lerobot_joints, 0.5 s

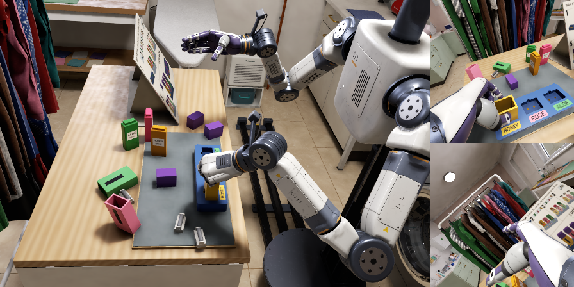R joints 21 27 -14 136 6 -63 108, 562 -156 339, 69 71 -13, 72 -69 9, 96, tips 15 -12 123, 21 106 124, 4 106 125, -13 107 122, -28 104 102. L joints 23 34 -21 120 41 -80 47, 526 147 118, 0 -43 -90, -100 0 0, 17, tips 15 -25 124, 15 -68 125, 6 -45 63, -10 -43 56, -22 -42 51. Torso joints 739. Base. Camera 630 854 796, -11 -77 -62, -99 7 9
{"right_j1.pos": 21.1, "right_j2.pos": 26.5, "right_j3.pos": -13.9, "right_j4.pos": 136.0, "right_j5.pos": 5.9, "right_j6.pos": -63.1, "right_j7.pos": 108.2, "right_grip.pos": 100, "right_thumb_x.pos": 14.9, "right_thumb_y.pos": -12.0, "right_thumb_z.pos": 123.1, "right_index_x.pos": 21.1, "right_index_y.pos": 105.6, "right_index_z.pos": 124.2, "right_middle_x.pos": 3.9, "right_middle_y.pos": 106.3, "right_middle_z.pos": 125.3, "right_ring_x.pos": -12.6, "right_ring_y.pos": 106.7, "right_ring_z.pos": 121.6, "right_little_x.pos": -28.1, "right_little_y.pos": 104.4, "right_little_z.pos": 102.2, "left_j1.pos": 23.2, "left_j2.pos": 34.0, "left_j3.pos": -20.6, "left_j4.pos": 120.2, "left_j5.pos": 41.0, "left_j6.pos": -79.6, "left_j7.pos": 46.6, "left_grip.pos": 17, "left_thumb_x.pos": 14.8, "left_thumb_y.pos": -24.6, "left_thumb_z.pos": 123.9, "left_index_x.pos": 14.9, "left_index_y.pos": -68.0, "left_index_z.pos": 124.8, "left_middle_x.pos": 6.3, "left_middle_y.pos": -44.9, "left_middle_z.pos": 62.7, "left_ring_x.pos": -10.0, "left_ring_y.pos": -42.6, "left_ring_z.pos": 55.8, "left_little_x.pos": -21.9, "left_little_y.pos": -41.7, "left_little_z.pos": 50.8, "t1.pos": 738.9, "forward.pos": 0.0, "left.pos": 0.0, "turn_left.pos": 0.0}

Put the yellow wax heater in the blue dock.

{"right_j1.pos": 21.1, "right_j2.pos": 26.5, "right_j3.pos": -13.9, "right_j4.pos": 136.0, "right_j5.pos": 5.9, "right_j6.pos": -63.1, "right_j7.pos": 108.2, "right_grip.pos": 100, "right_thumb_x.pos": 14.9, "right_thumb_y.pos": -12.0, "right_thumb_z.pos": 123.1, "right_index_x.pos": 21.1, "right_index_y.pos": 105.6, "right_index_z.pos": 124.3, "right_middle_x.pos": 3.9, "right_middle_y.pos": 106.3, "right_middle_z.pos": 125.3, "right_ring_x.pos": -12.6, "right_ring_y.pos": 106.7, "right_ring_z.pos": 121.6, "right_little_x.pos": -28.1, "right_little_y.pos": 104.3, "right_little_z.pos": 102.2, "left_j1.pos": 23.4, "left_j2.pos": 34.0, "left_j3.pos": -20.7, "left_j4.pos": 120.3, "left_j5.pos": 41.0, "left_j6.pos": -79.9, "left_j7.pos": 46.8, "left_grip.pos": 25, "left_thumb_x.pos": 14.8, "left_thumb_y.pos": -20.0, "left_thumb_z.pos": 123.8, "left_index_x.pos": 14.8, "left_index_y.pos": -73.2, "left_index_z.pos": 124.8, "left_middle_x.pos": 6.3, "left_middle_y.pos": -44.4, "left_middle_z.pos": 65.7, "left_ring_x.pos": -10.0, "left_ring_y.pos": -42.6, "left_ring_z.pos": 57.8, "left_little_x.pos": -21.9, "left_little_y.pos": -40.7, "left_little_z.pos": 53.3, "t1.pos": 738.8, "forward.pos": 0.0, "left.pos": 0.0, "turn_left.pos": 0.0}
